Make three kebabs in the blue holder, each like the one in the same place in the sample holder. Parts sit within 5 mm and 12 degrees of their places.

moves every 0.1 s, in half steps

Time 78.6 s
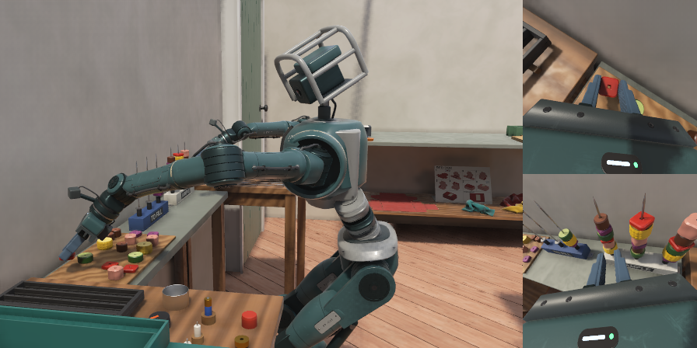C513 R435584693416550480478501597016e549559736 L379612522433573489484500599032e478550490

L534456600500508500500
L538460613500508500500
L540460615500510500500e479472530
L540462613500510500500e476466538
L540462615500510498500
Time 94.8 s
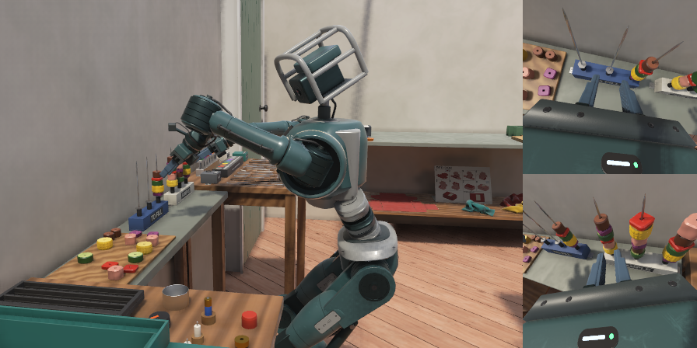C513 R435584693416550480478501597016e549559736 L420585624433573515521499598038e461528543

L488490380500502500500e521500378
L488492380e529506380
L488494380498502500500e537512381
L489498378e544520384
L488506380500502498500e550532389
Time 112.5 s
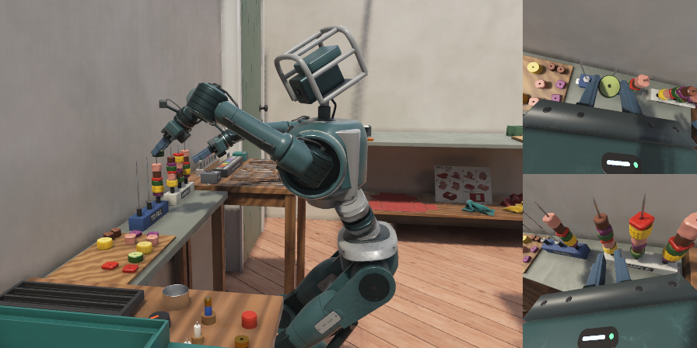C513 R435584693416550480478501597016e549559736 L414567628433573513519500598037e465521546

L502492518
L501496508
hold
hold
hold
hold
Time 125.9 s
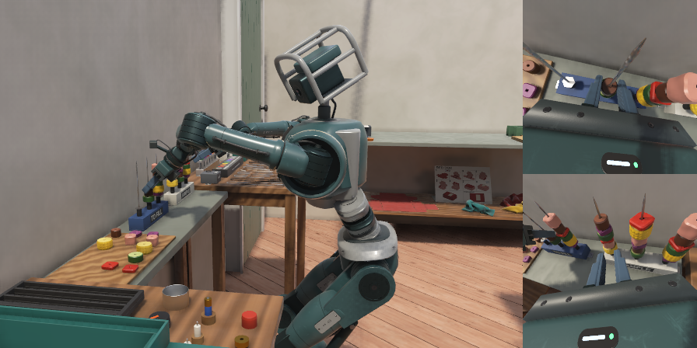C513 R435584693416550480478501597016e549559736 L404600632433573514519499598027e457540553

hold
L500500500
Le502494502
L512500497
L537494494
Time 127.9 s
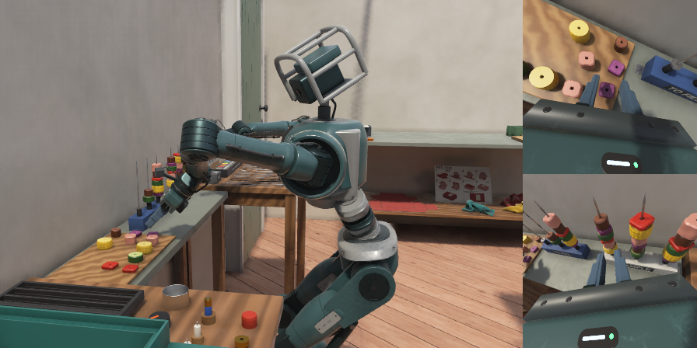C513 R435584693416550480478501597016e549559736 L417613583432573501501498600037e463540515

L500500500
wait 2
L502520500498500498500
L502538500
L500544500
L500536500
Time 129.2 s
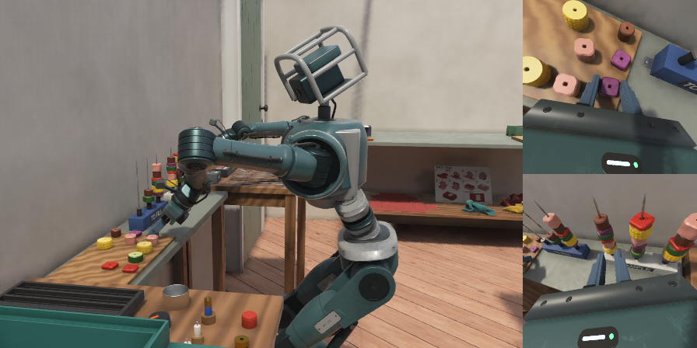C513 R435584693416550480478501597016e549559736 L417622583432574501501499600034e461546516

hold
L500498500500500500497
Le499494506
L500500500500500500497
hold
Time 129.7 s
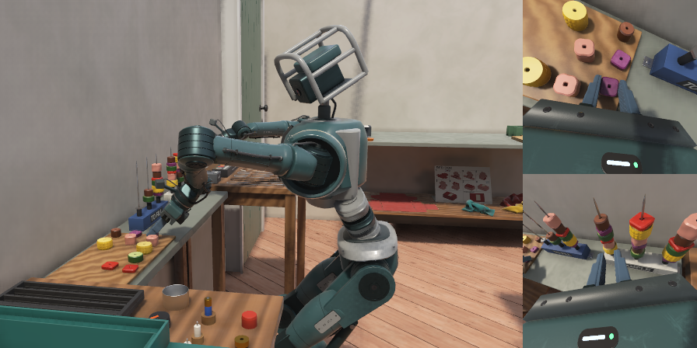C513 R435584693416550480478501597016e549559736 L417622583432574502501499600031e461545516

hold
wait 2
L500476500
L502452504
L500428518500502500500e512458503
L498422536500504498500e508452519
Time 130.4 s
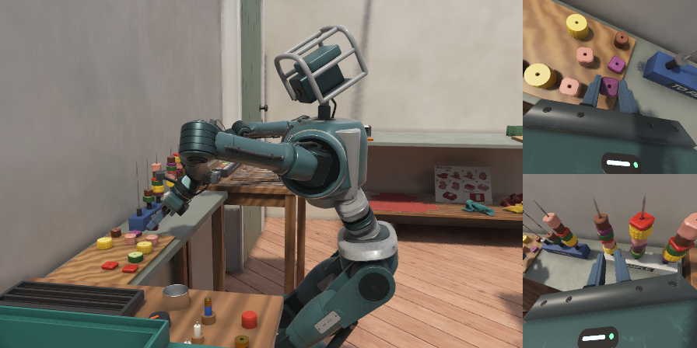C513 R435584693416550480478501597016e549559736 L417614584432574502502499600031e463540516

L495414564500506500500
L496414580500508500500
L497412590500510500500
L497412590500510500500e501458562
L496412592500510502500e505458565
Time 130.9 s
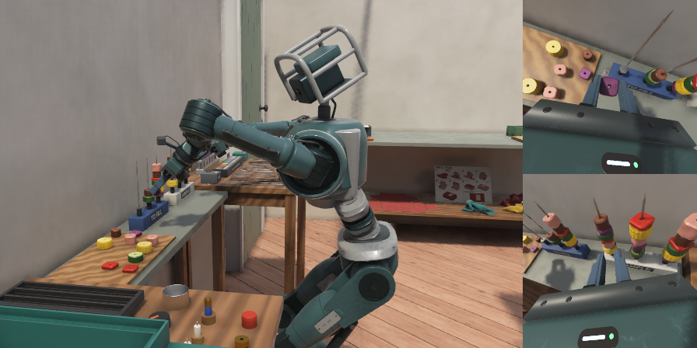C513 R435584693416550480478501597016e549559736 L416591604433574506509500600031e463529529

L497414590502510502500e505466565
L497416586502510500500e506472561
L495420582500510500500e508474561
L497436568500510500500
L497454548
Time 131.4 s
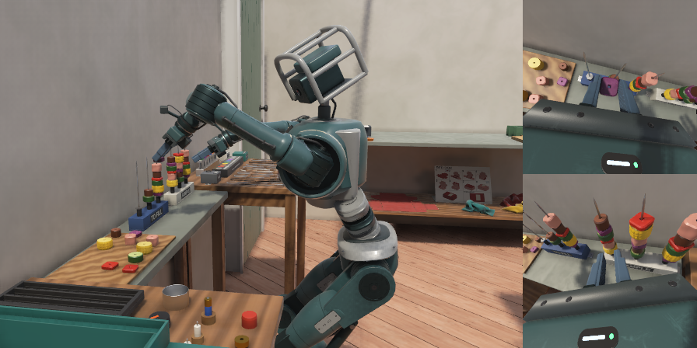C513 R435584693416550480478501597016e549559736 L415571626433573512518500598031e464521545

L497470528502504502500
L498482518
hold
hold
hold
L500500500
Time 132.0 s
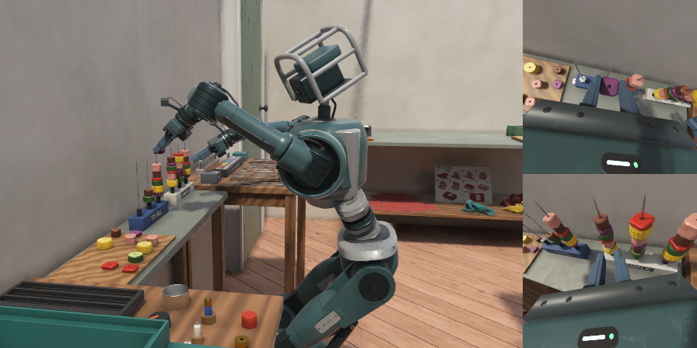C513 R435584693416550480478501597016e549559736 L415566630433573514519499598031e465521548

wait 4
L500502500
hold
hold
hold
L486502503498500498500
L471504505
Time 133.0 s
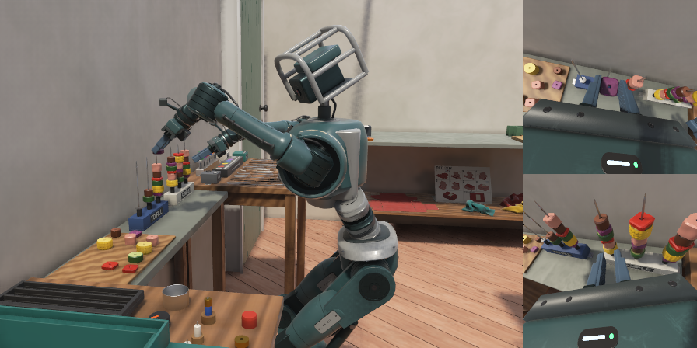C513 R435584693416550480478501597016e549559736 L413567630433573513519500598031e465521549

L459506508
L455504507
L461504506
L473504505
L486504503
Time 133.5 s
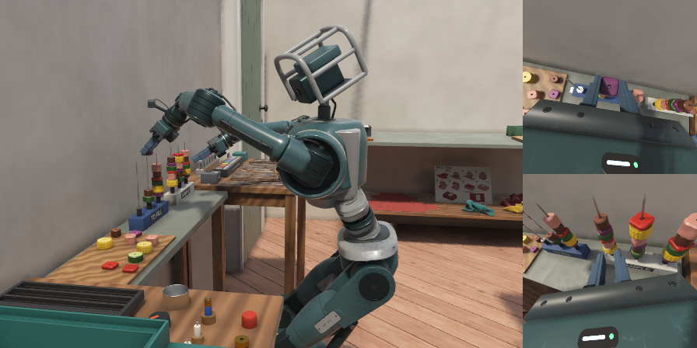C513 R435584693416550480478501597016e549559736 L404568632433573513519500598031e463525553

L496510502
L500516500
L500524500
L500536500
L500550500
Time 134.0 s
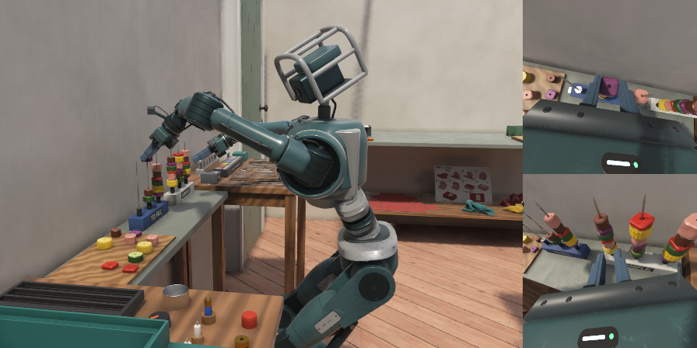C513 R435584693416550480478501597016e549559736 L403574632433573513519500598031e462527553

L500570500
L498584500e488530503
L500584500e489528505
L502572500
L502554500
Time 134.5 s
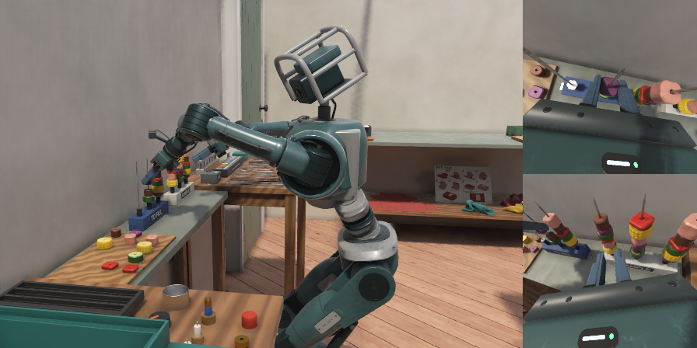C513 R435584693416550480478501597016e549559736 L404594632433573514519500598031e459534554

L500534500
L500516500
hold
hold
hold
L500500500500500500509
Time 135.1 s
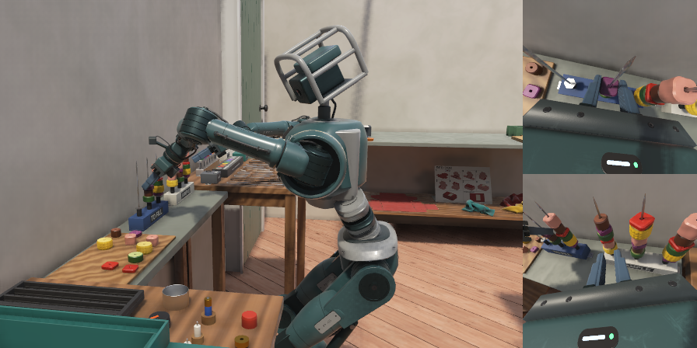C513 R435584693416550480478501597016e549559736 L404597632433573514519500598031e458536554

hold
hold
hold
L512498497
L533494493
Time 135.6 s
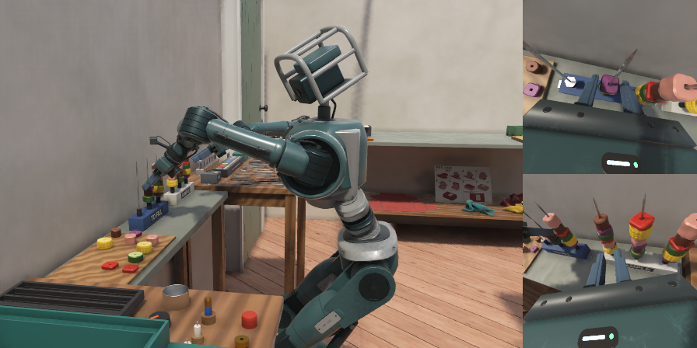C513 R435584693416550480478501597016e549559736 L406597632434573514520500598040e458536554

L554492486
L567492473
L562496450500498500500
L540502424500496500500e509480435
L519508399500494500500e511486415
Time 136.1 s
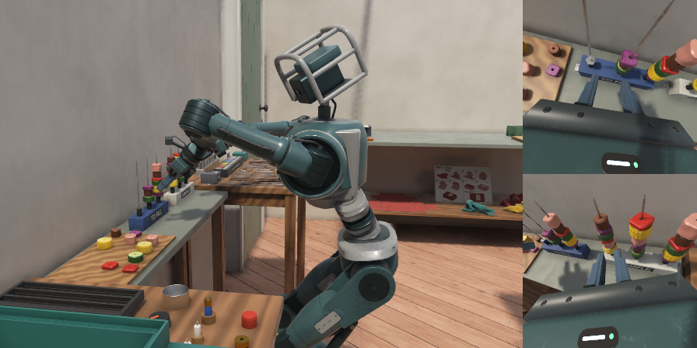C513 R435584693416550480478501597016e549559736 L419596619433573513518499598040e460531543

L508510384500494500500e517494399
L505514378500494500500e523502392
L503514378500494500500e530508390
L503514380498494498500e535514393
L504518386498494498500e539522399
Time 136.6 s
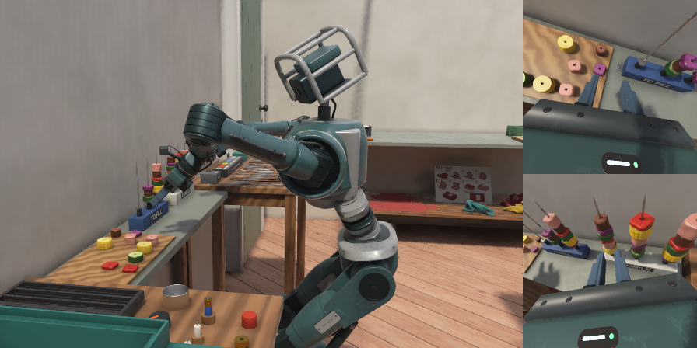C513 R435584693416550480478501597016e549559736 L420599588433573510513499599040e466532515

L502534402e535532417
L501556418500494500500
L499562436e518554448
L499552452500496500500e515550457
L500532464
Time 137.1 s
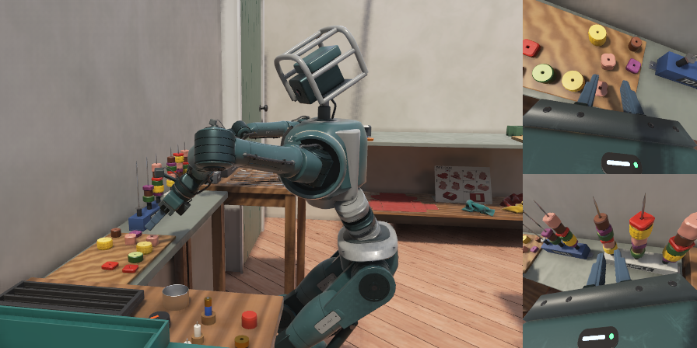C513 R435584693416550480478501597016e549559736 L420612570433573507510499600040e473543498

L501518476
L499510486
L499504494
hold
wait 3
L498514498500498500500
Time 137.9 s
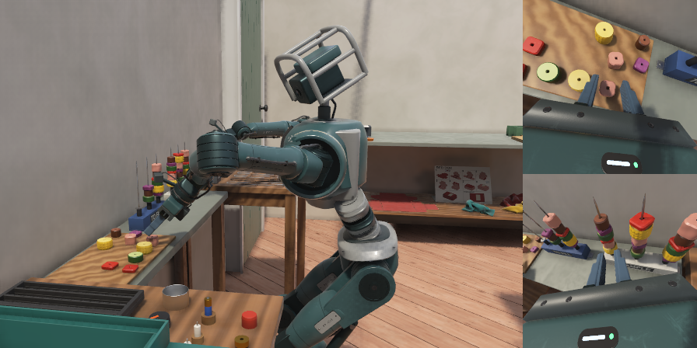C513 R435584693416550480478501597016e549559736 L420613567433573507509499600040e474545495

L498528498
L500534498500498500500
L500528500
L500518500
hold
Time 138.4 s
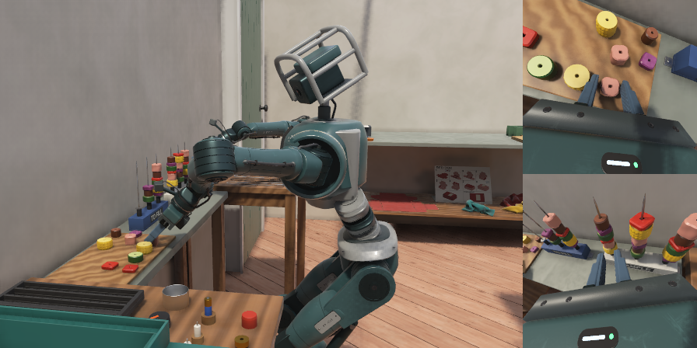C513 R435584693416550480478501597016e549559736 L420620567432573506508499600040e472549496

hold
hold
L500500500500500500497
hold
hold
L500500500500500500497
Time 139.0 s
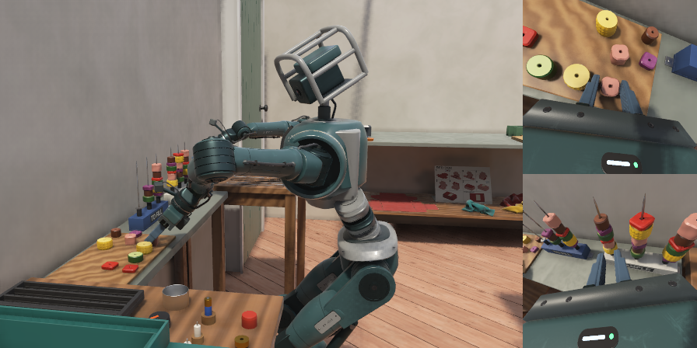C513 R435584693416550480478501597016e549559736 L420620567432573506508499600037e472549496

hold
L500500500500500500497
hold
L500500500500500500497
hold
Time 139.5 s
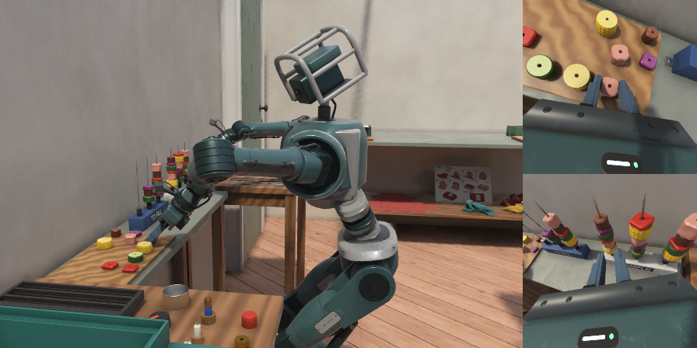C513 R435584693416550480478501597016e549559736 L420620567432573506508499600030e472549496

hold
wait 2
L502478500
L502452502
L500432518
L498428540500502500500
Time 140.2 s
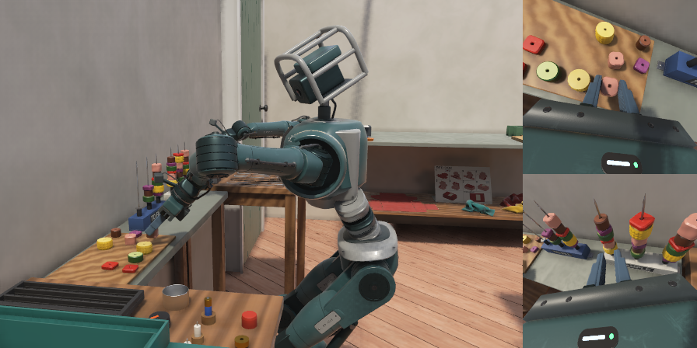C513 R435584693416550480478501597016e549559736 L420612568432573506508499600030e474545496

L493426568500504500500
L491428588500504500500
L492430598500504500500e466448579
L492430600500506500500e471450583
L492428600500506500500e477454584
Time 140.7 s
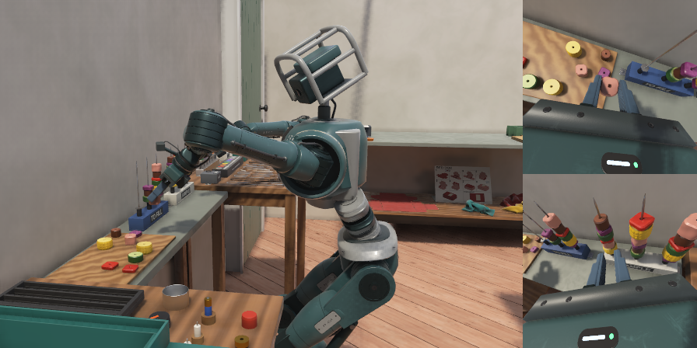C513 R435584693416550480478501597016e549559736 L418593590432573509512499599030e466534513

L492428600500506500500e483460585
L492428600500506500500
L492430598500506500500
L492430598
L492434592502504502500
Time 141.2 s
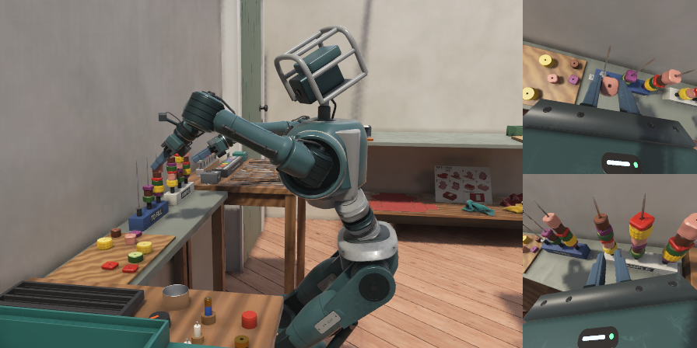C513 R435584693416550480478501597016e549559736 L416575615433573511516500599030e463525535

L494444580502506500500
L496456560
L496472538500502500500
L498484522500502502500
L499494508
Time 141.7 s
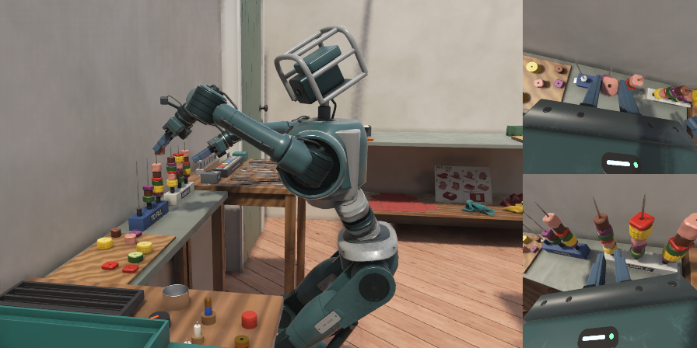C513 R435584693416550480478501597016e549559736 L415565630433573513519500598030e464523548

hold
hold
hold
hold
L484502502
L469502507
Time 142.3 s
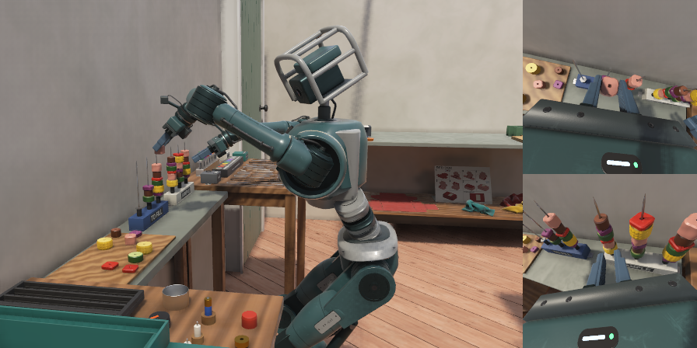C513 R435584693416550480478501597016e549559736 L414564630433573513519499598030e464523549

L457506510e496508518
L455504509
L461502506
L473504505
L486506503
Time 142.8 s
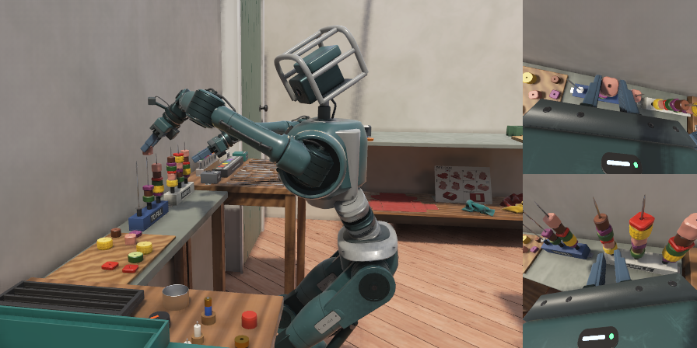C513 R435584693416550480478501597016e549559736 L404566632433573513519500598030e463525553

L494510501
L500516500
L500526500
L500544500
L500566500
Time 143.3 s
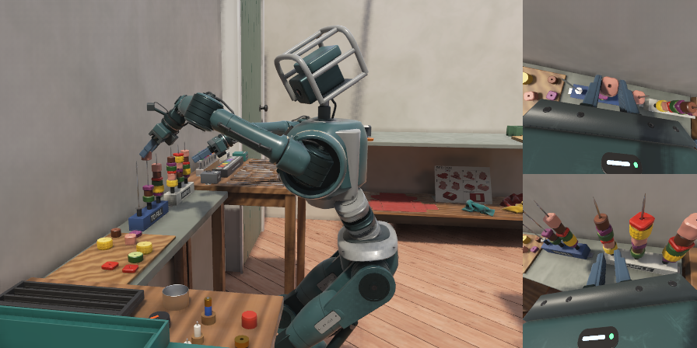C513 R435584693416550480478501597016e549559736 L403572632433573513519500598030e461528553

L500586500
L500592498
L500574498
L500548500
L500522500
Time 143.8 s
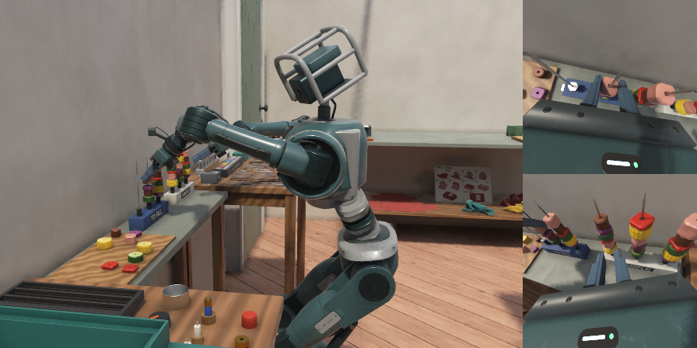C513 R435584693416550480478501597016e549559736 L403591632433573514519499598030e458536553

hold
hold
L500500500
L500500500500500500519
hold
hold
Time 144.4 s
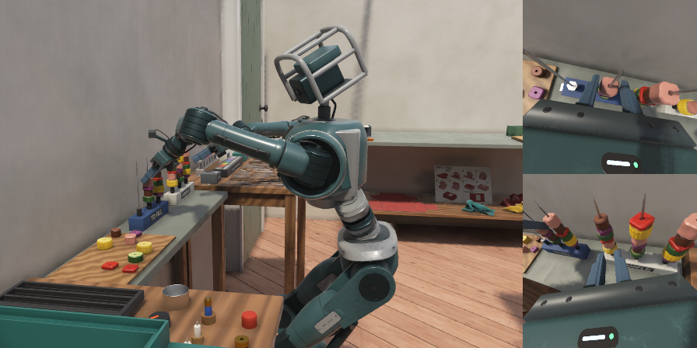C513 R435584693416550480478501597016e549559736 L403592632433573514519499598042e458537553

hold
L504500498
L523498496
L543494490e507478487
L562492482
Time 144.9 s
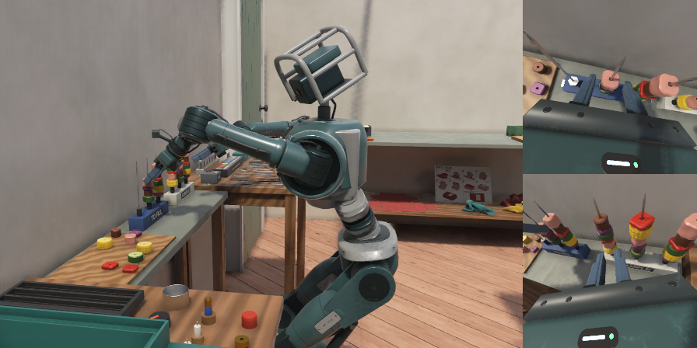C513 R435584693416550480478501597016e549559736 L408591631433573514519499598049e458535551

L566496469
L550508445
L526520420
L509530398
L500534389e513510399
